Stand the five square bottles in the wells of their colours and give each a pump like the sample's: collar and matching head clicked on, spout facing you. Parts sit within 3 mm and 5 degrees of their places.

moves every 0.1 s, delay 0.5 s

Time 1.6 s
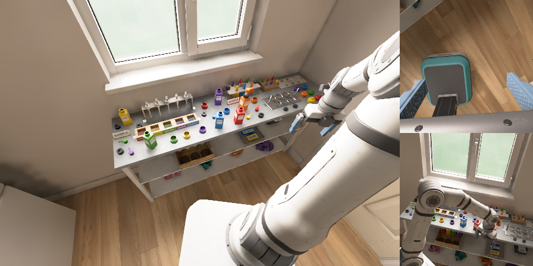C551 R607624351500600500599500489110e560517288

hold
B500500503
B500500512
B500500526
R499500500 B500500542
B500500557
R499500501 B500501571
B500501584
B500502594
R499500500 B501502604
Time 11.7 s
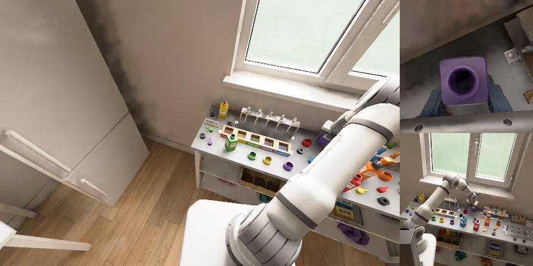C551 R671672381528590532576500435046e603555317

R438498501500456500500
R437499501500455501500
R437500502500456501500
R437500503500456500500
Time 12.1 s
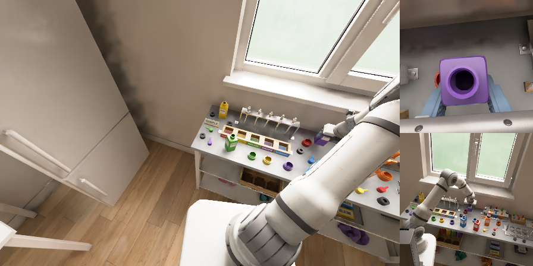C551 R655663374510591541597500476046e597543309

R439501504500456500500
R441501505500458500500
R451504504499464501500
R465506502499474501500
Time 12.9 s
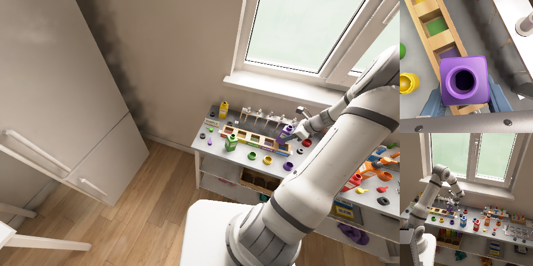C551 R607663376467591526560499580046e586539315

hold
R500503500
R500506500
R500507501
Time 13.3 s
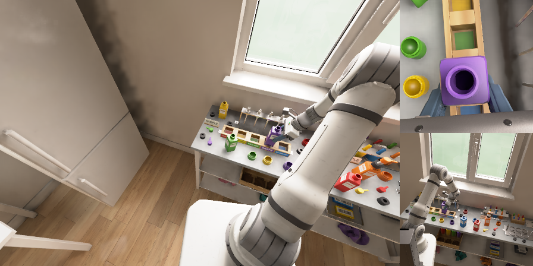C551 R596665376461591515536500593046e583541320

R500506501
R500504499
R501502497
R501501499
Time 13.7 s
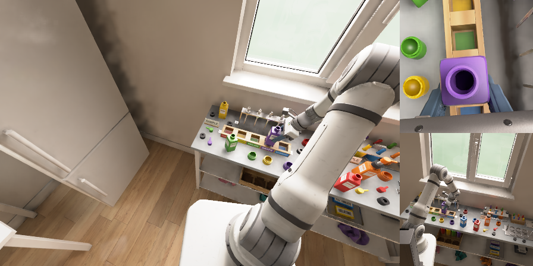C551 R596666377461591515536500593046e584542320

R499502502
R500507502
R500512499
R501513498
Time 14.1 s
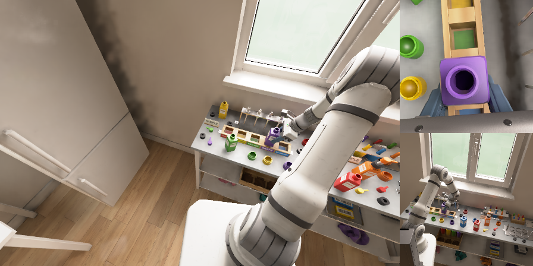C551 R596668377461591515536500593046e584543321

R500510499
R500506500
hold
hold
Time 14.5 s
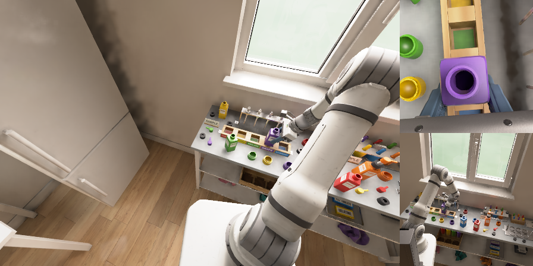C551 R596670377461591515536500593046e585544322

R500501500500500500520
hold
R500500500
hold
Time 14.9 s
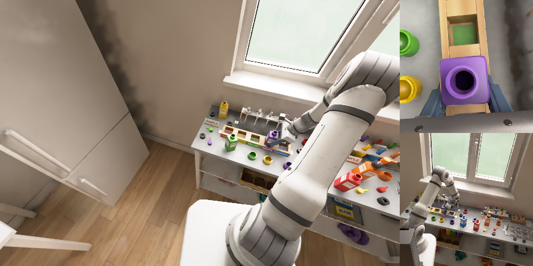C551 R596674377461591515536500593046e586546324

hold
hold
R500494500
R500485500
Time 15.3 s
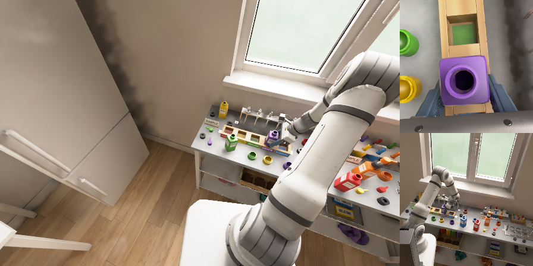C551 R596674377461591515536500593057e586546324

R500471500
R500456500
R501452499500501500500
R502459498499502499500
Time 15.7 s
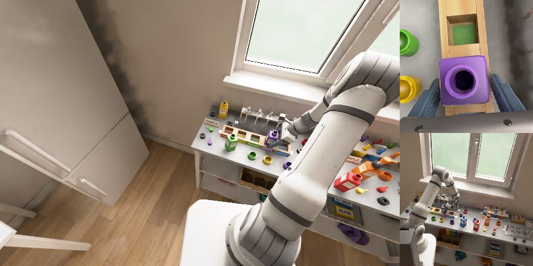C551 R596674376461591515536500593066e586546323

R513473487498506496500
R530485470496511492500
R542494456494516490500
R546500452493518489500
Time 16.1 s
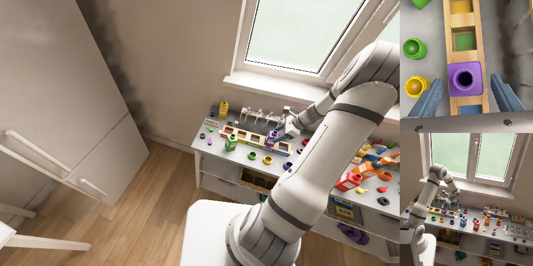C551 R597658377461591516537500593066e581537316

R545503453492518489500
R545502453491518489500
R544503453491518489500
R543504454490517490500
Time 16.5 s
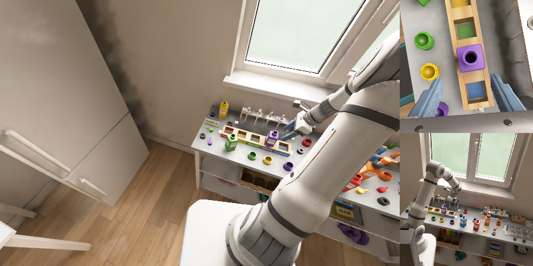C551 R607650366472595516550500586066e579530306

R536506461491514492500
R527508472493511495500
R515507484496507497500
R507504493
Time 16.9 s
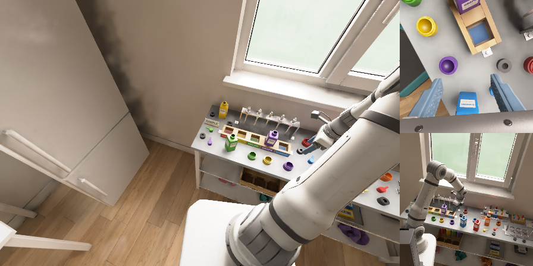C551 R624651349489599511569500573066e581528300

R501501498
hold
hold
R500511502499494500491
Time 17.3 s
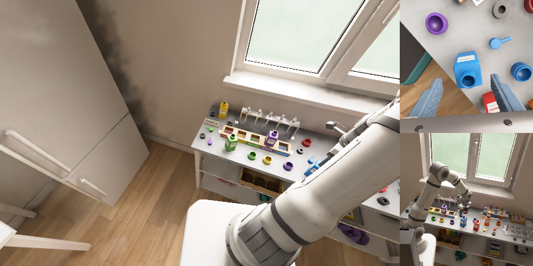C551 R637653334499600501581500558066e585528295

R499523502499489500500
R499529502500491500500
R500526501
R500521500
R500516500
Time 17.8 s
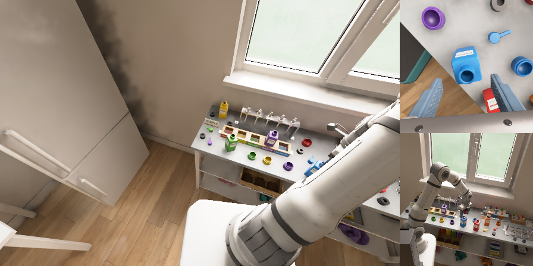C551 R638654333500600501582500557066e585528295

R499508500
hold
hold
hold
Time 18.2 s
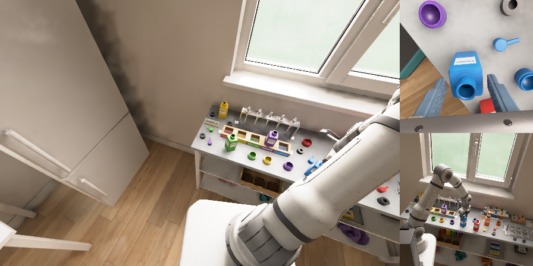C551 R638665334500600500575500566057e592534300

R500500500500500500485
hold
hold
hold
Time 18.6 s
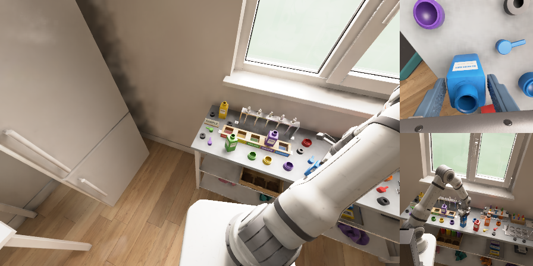C551 R637668334500600500575500566057e593535301

hold
hold
R500498500500500500496
R499489502500502500500
R496480507500506500500
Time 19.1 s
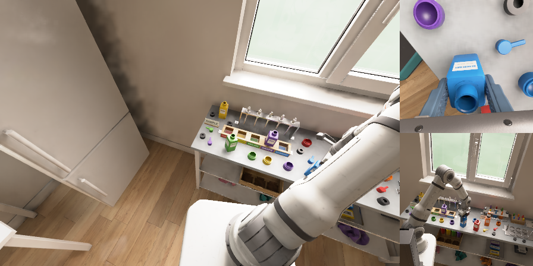C551 R637668334500600500575500566046e593535301

R486474521500518500500
R476474536500531500500
R468480548500540500500
R465487552500544500500
R464494552500545501500
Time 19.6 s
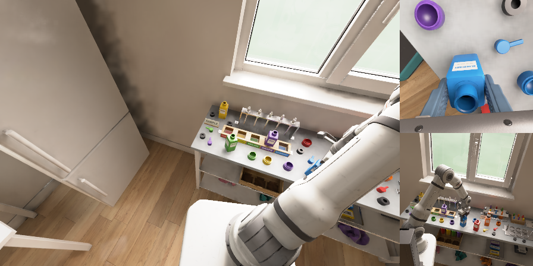C551 R637664335500600500578500563046e590533300

R467499550500543501500
R474504538500534500500
R483507525501523500500
R492506512501512500500
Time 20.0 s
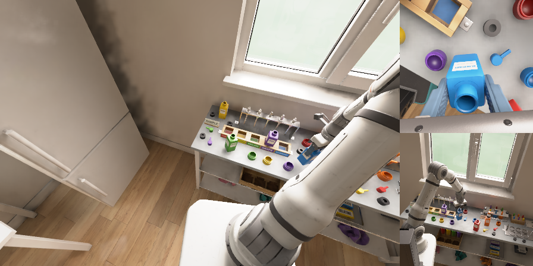C551 R625656353501600500599499515046e580530306

R498502505
hold
R500500500
hold
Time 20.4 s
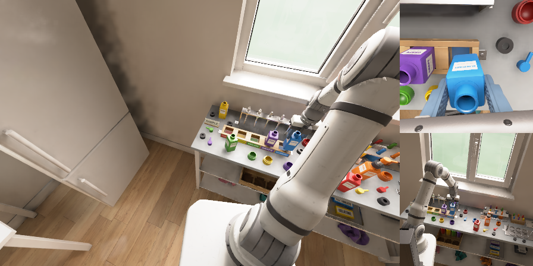C551 R614656368501600499595499470046e576533313

hold
R500503499
R500507498
R499509500
R499507501
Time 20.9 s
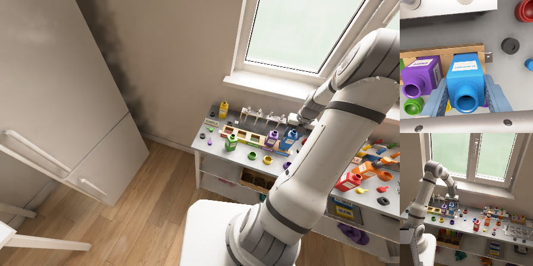C551 R613657371500600500593500463046e576534315

R500504499
R502502496
R501502499
R499502503
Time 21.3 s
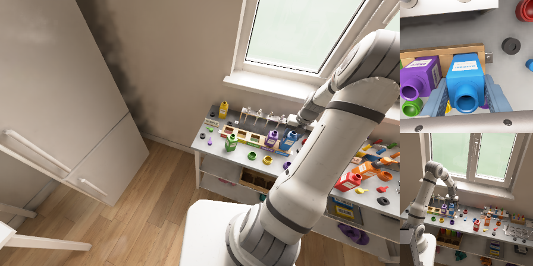C551 R613660370500600500593500463046e576535316

R499506502
R500511499
R501513498
R500511499
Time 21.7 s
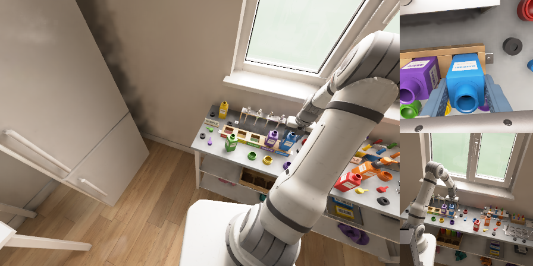C551 R613661370500600501593500463046e577535317

R499506500
hold
hold
R500500500500500500520
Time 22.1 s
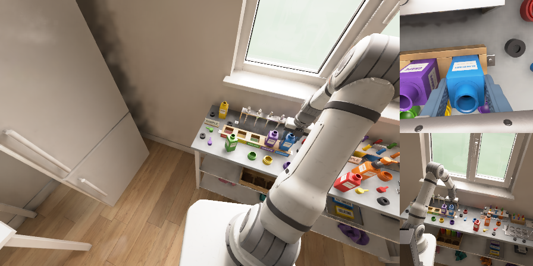C551 R613665370500600500593500464046e578537319

hold
hold
hold
hold
hold
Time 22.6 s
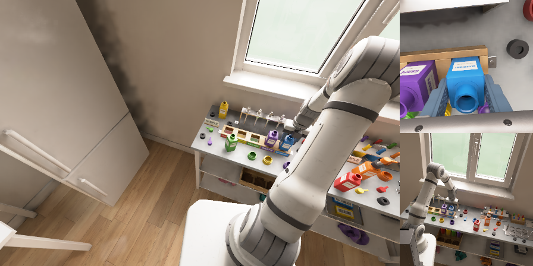C551 R613667370501600500593500464046e578538319

R500498500
R500489500
R500477500
R499466499500499500500
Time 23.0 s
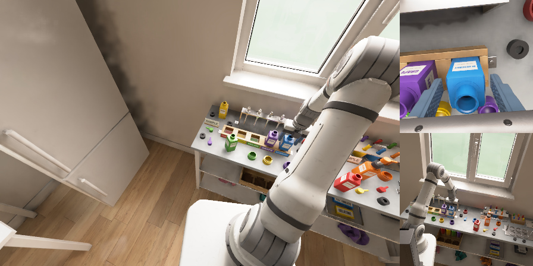C551 R613667370501600500593500464066e578538319

R494463500500497500500
R475471501500493500500
R454483502500489501500
R440494502499485501500
R436499502500483500500
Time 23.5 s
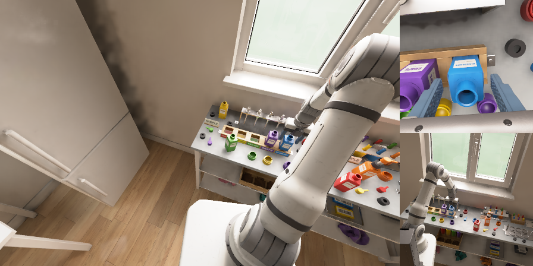C551 R613660370501600500593500464066e576534315

R435501502500482500500
R435501502500483501500
R435501503500483501500
R436502503500483501500
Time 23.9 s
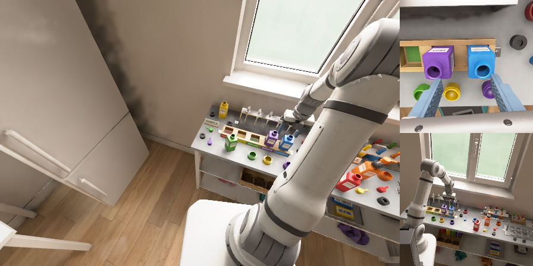C551 R600650371500600500597500475066e566528311

R437502502500483500500
R441504502500484501500
R454506502500487501500
R469508501500491501500
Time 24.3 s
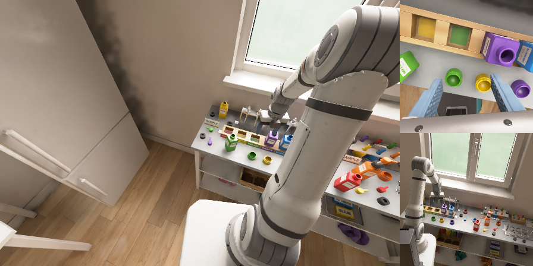C551 R573650372500600500600500500066e553525310

R485506501
R495502500
hold
R500500500
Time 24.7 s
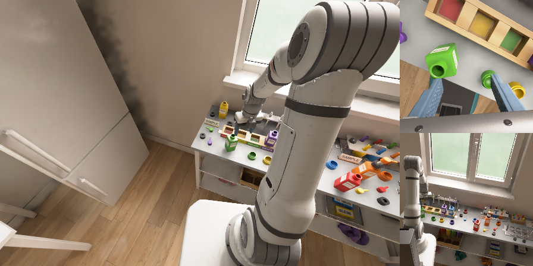C551 R547652372500600500597500524066e543524311

R500502501500500500491
R500512501
R501522501
R501528501
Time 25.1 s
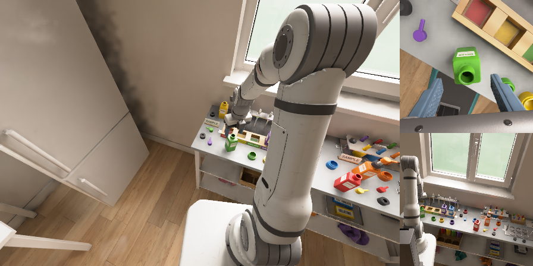C551 R541654373500600500596500529066e541525312

R501526501
R500521499
R500515499
R500508500
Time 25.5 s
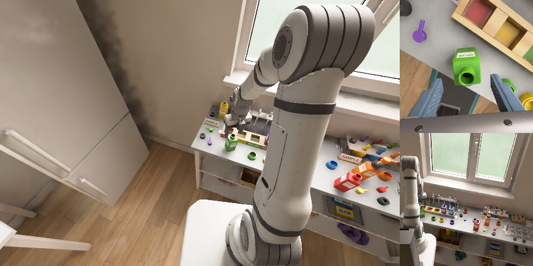C551 R541657373500600500596500529057e541527316

hold
hold
hold
R500500499500500500485
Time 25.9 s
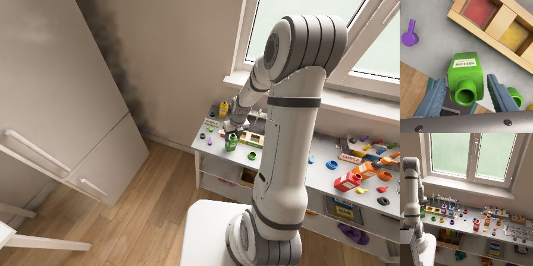C551 R542667373500600500596500529057e541531322

hold
hold
hold
hold
hold
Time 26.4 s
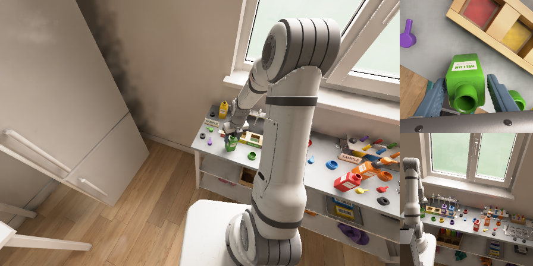C551 R542668373500600500596500529057e541532323

R500494500500501500500
R502485500500502500500
R512476501500507500500
R527470503500517500500
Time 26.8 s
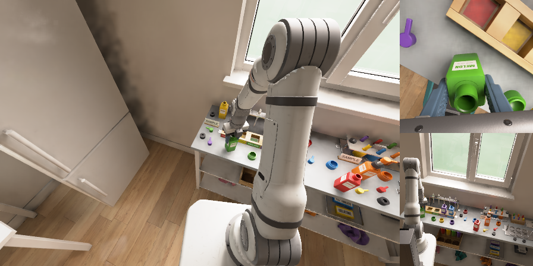C551 R542668373500600500596500529046e541532323

R541472508500525500500
R550482514500528500500
R554493518499527500500
R554500520499526499500
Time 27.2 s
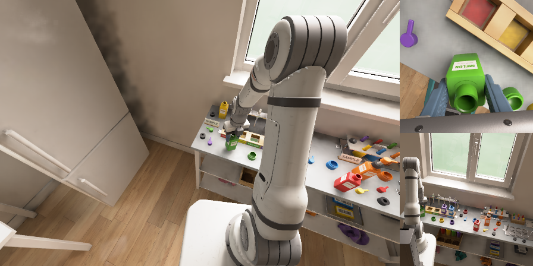C551 R542664373500600500596500527046e542530321

R545503518500521499500
R530506512501515499500
R517507507500509499500
R507504503
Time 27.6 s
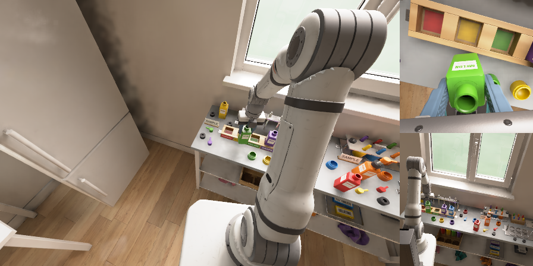C551 R563655378499600500599501487046e551528317

R502502501
hold
hold
hold
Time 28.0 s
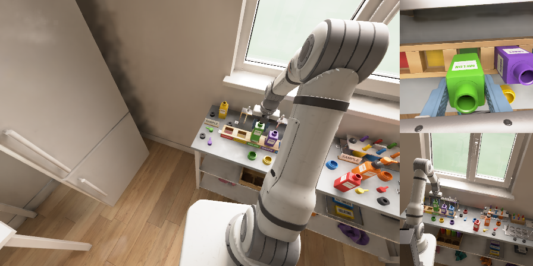C551 R577657384500600500593500464046e558533321

R499503500
R499507500
R499508501
R499507501
R500504499
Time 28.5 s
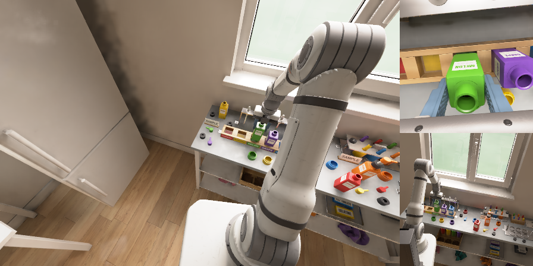C551 R578658384500600499593500463046e559533322

R501502496
R500502499
R499502503
R499507502
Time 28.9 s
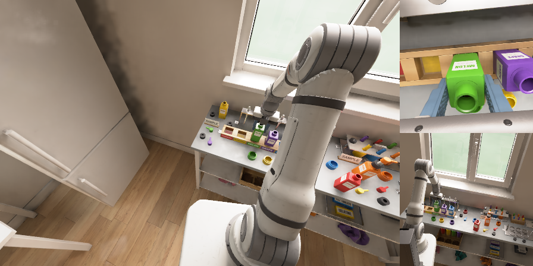C551 R577660384500600499593500463046e559534323

R500511499
R500513499501500501500
R500511499
R500506499
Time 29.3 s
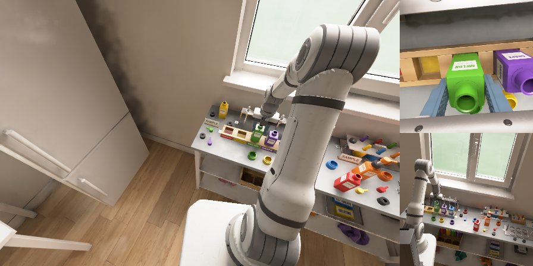C551 R577661384500600499593500464046e559534324

hold
R500500500
hold
R500500500500500500520
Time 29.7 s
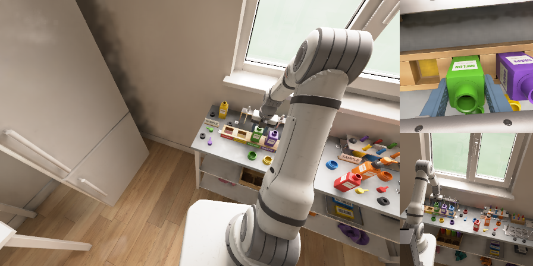C551 R577666384499600500593500464046e560537327

hold
hold
hold
R500498500
R500490500
